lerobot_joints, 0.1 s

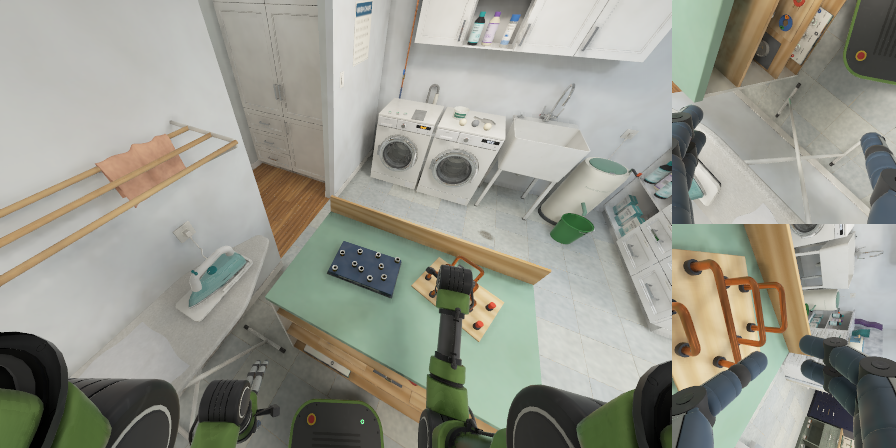R joints 13 -3 117 -11 -96 30, 525 -415 1111, 60 -62 -50, 35 -36 86, 27, tips 0 -23 145, 12 21 146, -12 21 146. L joints 2 -53 141 0 -102 2, 181 225 1025, 44 3 -90, -90 -5 -44, 126, tips 0 75 145, 12 -74 147, -12 -74 147. Torso joints 818. Base. Camera 110 3 1824, 68 2 -73, 4 -100 0
{"right_j1.pos": 13.4, "right_j2.pos": -3.4, "right_j3.pos": 116.7, "right_j4.pos": -10.6, "right_j5.pos": -96.3, "right_j6.pos": 29.9, "right_grip.pos": 21, "right_thumb_x.pos": 0.0, "right_thumb_y.pos": -22.5, "right_thumb_z.pos": 145.4, "right_index_x.pos": 11.5, "right_index_y.pos": 21.2, "right_index_z.pos": 146.4, "right_middle_x.pos": -11.5, "right_middle_y.pos": 21.2, "right_middle_z.pos": 146.4, "left_j1.pos": 1.5, "left_j2.pos": -52.8, "left_j3.pos": 141.3, "left_j4.pos": 0.3, "left_j5.pos": -102.2, "left_j6.pos": 1.7, "left_grip.pos": 100, "left_thumb_x.pos": 0.0, "left_thumb_y.pos": 75.2, "left_thumb_z.pos": 145.4, "left_index_x.pos": 11.5, "left_index_y.pos": -74.1, "left_index_z.pos": 146.5, "left_middle_x.pos": -11.5, "left_middle_y.pos": -74.1, "left_middle_z.pos": 146.5, "t1.pos": 818.3, "forward.pos": 0.0, "left.pos": 0.0, "turn_left.pos": 0.0}

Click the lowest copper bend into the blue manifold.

{"right_j1.pos": 13.5, "right_j2.pos": -3.5, "right_j3.pos": 116.7, "right_j4.pos": -10.6, "right_j5.pos": -96.2, "right_j6.pos": 29.9, "right_grip.pos": 21, "right_thumb_x.pos": 0.0, "right_thumb_y.pos": -23.1, "right_thumb_z.pos": 145.1, "right_index_x.pos": 11.5, "right_index_y.pos": 21.6, "right_index_z.pos": 146.3, "right_middle_x.pos": -11.5, "right_middle_y.pos": 21.6, "right_middle_z.pos": 146.3, "left_j1.pos": 1.5, "left_j2.pos": -52.7, "left_j3.pos": 140.9, "left_j4.pos": 0.3, "left_j5.pos": -101.9, "left_j6.pos": 1.8, "left_grip.pos": 100, "left_thumb_x.pos": 0.0, "left_thumb_y.pos": 75.2, "left_thumb_z.pos": 145.4, "left_index_x.pos": 11.5, "left_index_y.pos": -74.1, "left_index_z.pos": 146.5, "left_middle_x.pos": -11.5, "left_middle_y.pos": -74.1, "left_middle_z.pos": 146.5, "t1.pos": 818.3, "forward.pos": 0.0, "left.pos": 0.1, "turn_left.pos": 0.0}
